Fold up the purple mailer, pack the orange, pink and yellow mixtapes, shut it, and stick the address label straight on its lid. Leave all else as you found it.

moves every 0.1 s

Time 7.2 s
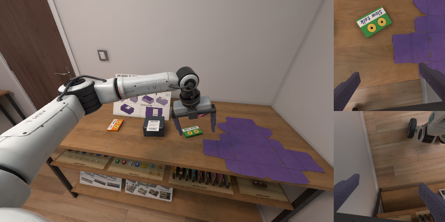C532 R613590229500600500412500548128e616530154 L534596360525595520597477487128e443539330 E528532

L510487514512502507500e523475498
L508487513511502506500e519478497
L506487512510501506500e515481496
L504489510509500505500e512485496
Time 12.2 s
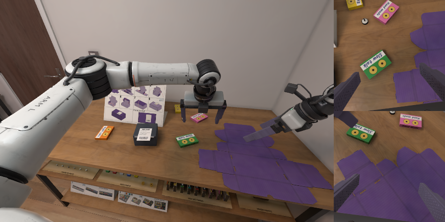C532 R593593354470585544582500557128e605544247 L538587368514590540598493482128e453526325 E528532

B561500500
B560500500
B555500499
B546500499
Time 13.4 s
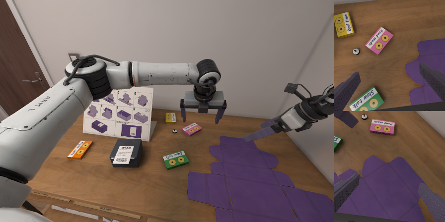C532 R593593354470585544582500557128e607544250 L538587368514590540598493482128e454526328 E528532

hold
E499501
E483508
E456521
E429534
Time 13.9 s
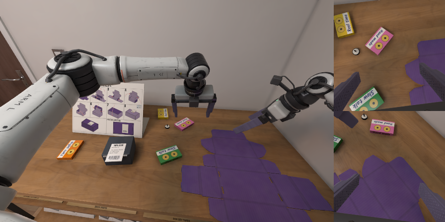C535 R579592363465585540576500565128e604543261 L523586371510590541599493492128e444525323 E523535

E417540
E429534
hold
hold
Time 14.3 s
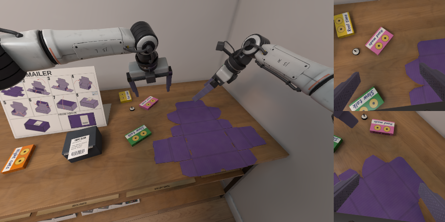C543 R539589381456585529555500583128e591540289 L483583373498590543598493520128e421522305 E506543

hold
hold
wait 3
R500501500 L500501500
R500506500e500506500 L500506500e500506500
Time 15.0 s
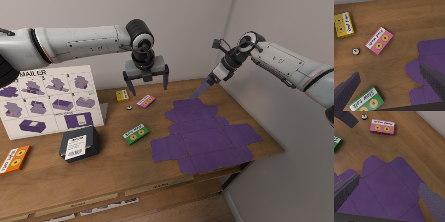C543 R537589381455585529554500584128e590540291 L481583373497590543597493521128e420522304 E506543

R500514500e500514500 L500514500e500514500
R500521500e500520500 L500522500e500520500
R500526500e500523500 L500526500e500523500
R500526500e500524500 L500526500e500524500
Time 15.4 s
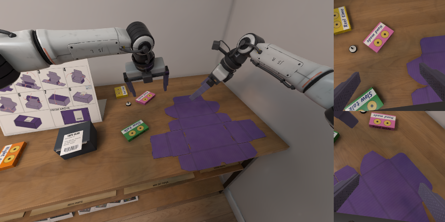C543 R537591381455585529554500584128e590539291 L481585373497590542597493521128e420521304 E506543

R500523500e500523500 L500523500e500523500
R500522500e500522500 L500522500e500523500
R500521500e500522500 L500521500e500522500
R500521500e500522500 L500521500e500522500
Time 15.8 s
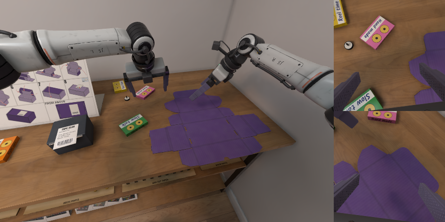C543 R537591381455585529554500584128e590541291 L481585373497590542597493521128e420522304 E506543

R500518500e500520500 L500518500e500520500
R500511500e499514500 L500511500e500515500
Le501506500
R500500500
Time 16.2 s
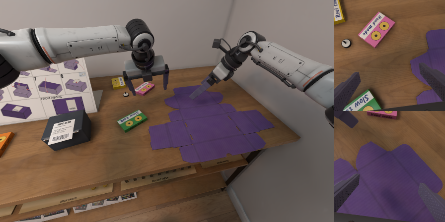C543 R537589381455585529554500584128e590540291 L481583373497590542597493521128e420522304 E506543

hold
L500501500
hold
R500502500500500500460 L504503502500500500460
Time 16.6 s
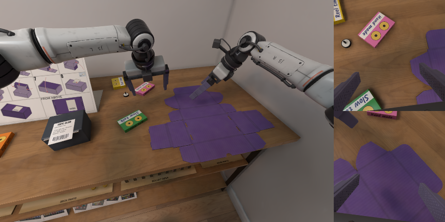C543 R537589381455585529554500584128e590540291 L481583373497590543597493521128e420522304 E506543

R502506500500500500460 L516507508500500500460
R503509500500500500460 L526511513500500500460
R504510500500501500460 L529512514
R503510500500501500460 L528511514501501500460
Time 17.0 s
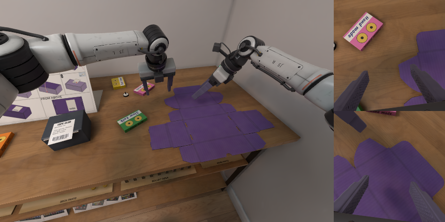C543 R538593381456585529555500584078e591542290 L492588379497591542597493521084e430524307 E506543

R503510500500500500460 L528512514501501500480
R502508500500500500463 L527514513
R501504500 L521517510
R500504500 L514519507
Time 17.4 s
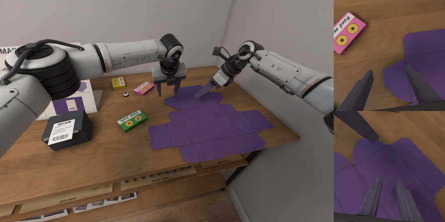C543 R539595381456585529555500584030e592543290 L502593383497591542598493521070e444529308 E506543

R500512500 L508521504
R500518500 L504518502
R500518500 L501510501
R500513500
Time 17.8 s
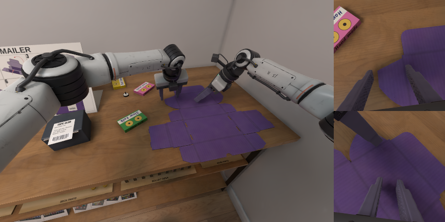C543 R539602381456585529555500584030e591546290 L504601384498590543598493521070e448533308 E506543

R500512500
R500509500
R500505500
L500501500
hold
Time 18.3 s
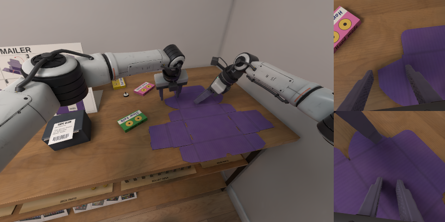C543 R539604381455584529555500584030e591548290 L504601384498590543598493521070e447533308 E506543

hold
hold
R500508500 L501505501
R500511500 L502509501
R500512500499500499500 L502511502
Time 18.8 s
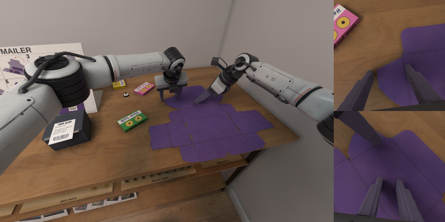C543 R539604382455584530555500584030e592548290 L504603385498590543598493521070e448534309 E506543

L502510502
L504507502
L507505503
L510505503
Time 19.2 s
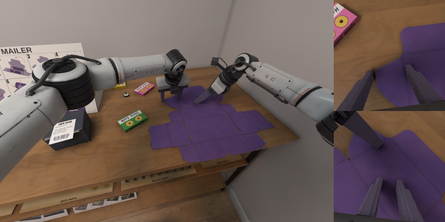C543 R539604382455584530555500584030e591548290 L505604385496590543598494521071e451536309 E506543

L511504503
L507504503
hold
L507501502
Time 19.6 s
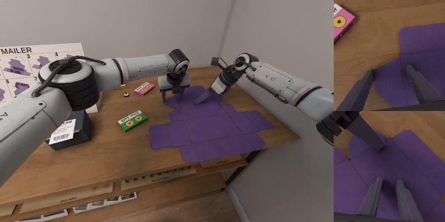C543 R540604382455584530555500584030e591548290 L506604386495590542598495522071e453536308 E506543

L507497502
L508493502
L509489502
L511487502
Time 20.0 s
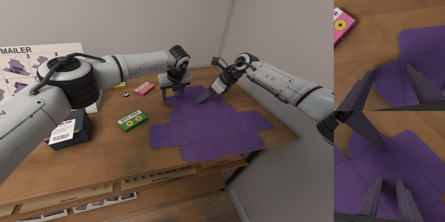C543 R540604382455584530555500583030e592548290 L507601386496590543598495521071e454535308 E506543

L513485502
L516485502
L520485502
L523488503
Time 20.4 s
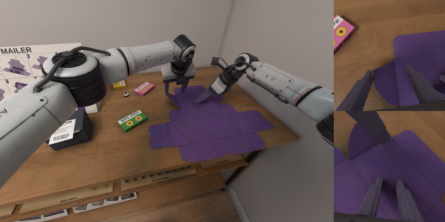C543 R540604382456584530555499584030e592548290 L511593387495590543598495521071e459532307 E506543

L522492503500501497479
L510496501501501492500
L496499499502501488500
L486502497503501483471
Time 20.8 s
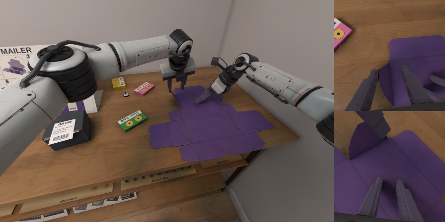C543 R540604382455584530555499584030e591548290 L511590387505589545597484520042e454530307 E506543

L481506496504500479500
L478510495504500476495
L478512495504501473500
L481515497504501474500
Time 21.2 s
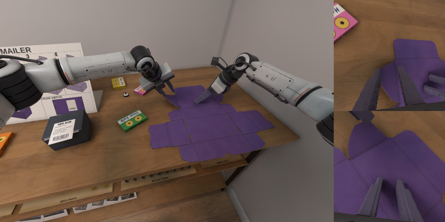C543 R539604382455584530555500584030e591548290 L502594384536578551585450518036e421536306 E506543

L488516498504500477500
L499514500503500482494
L509512503502500488500
L516510505501500493496
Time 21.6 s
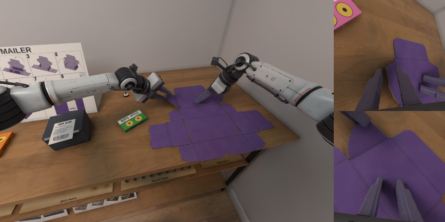C543 R540604382455584530555500584030e591548290 L503599384553565555570430515026e408546301 E506543

L521509505
L518507505500500499474
L510503503
hold
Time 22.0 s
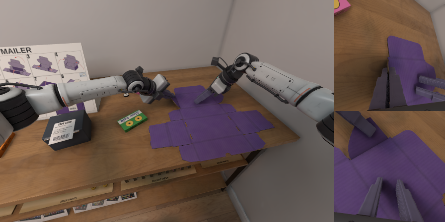C543 R540604382455584530555499584030e591548290 L508600386554563555569429514002e413548303 E506543

hold
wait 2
R500496496 L500503501
R504482490499501499500 L499501500
R516477477500504500500 L490501493
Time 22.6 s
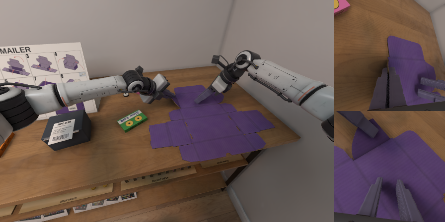C543 R540601379456585529555500583030e594546288 L508600385555563555568428514002e412548302 E506543

R527485462500506500500 L481501486
R531492455499507500500 L477501483
R531494453499507500500 L479501484
R531494453499507501500 L487501490
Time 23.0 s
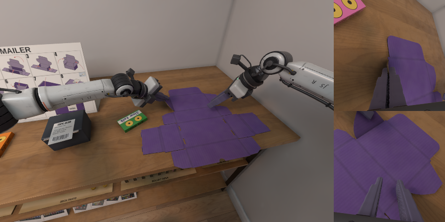C543 R551596364459585533563499578030e616544273 L501600380554563555569429514002e402548298 E506543

R532494453499507501500
R532494454499506501500 L500501500
R529494457499506500500
R518496473
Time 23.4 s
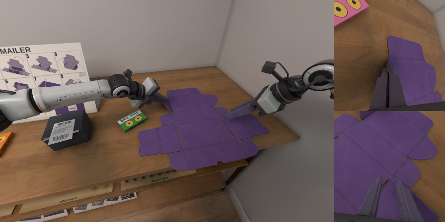C543 R566593342463585539572499570030e630543252 L498600378554564555569429515002e401548298 E506543

hold
hold
hold
R501500500
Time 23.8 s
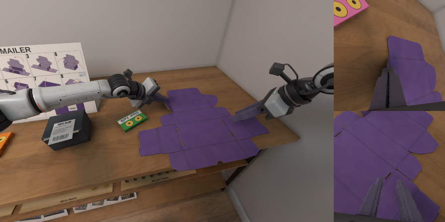C543 R567592340463585538572500570030e631543250 L499600378554564555569429515002e401548297 E506543

L502501502500501501500 B498500502
R499500501 L504501503 B497500505
R496500502 L505501504 B495500508
R494500503500499500500 L506501506499501500500 B494500511
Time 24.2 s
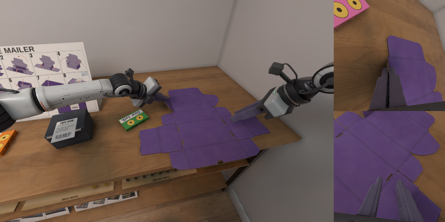C543 R567592340463585538572500570030e631543251 L500600379554564555569429514002e403548298 E506543

R494500503500498500500 L509501508499502500500 B492500514
R494500503e498496505 L512501509 B491500516
R494500503500499500500 L515501510500502501500 B490500518
R495500503500499500500 L518501511500503501500 B489500520
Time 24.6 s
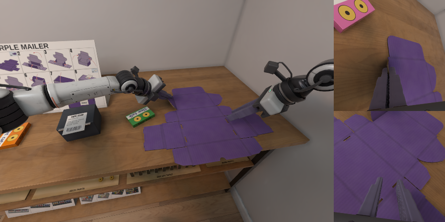C543 R564592341463585537570500571030e630541254 L505600383556564553570429512002e409548301 E506543

R496501502 L520501511500503500500 B488500521
R497500501500499500500 L522501511500503500500 B488499522
R497500501 L525501510500504501500 B488499522
L526501510500504501500 B488500522
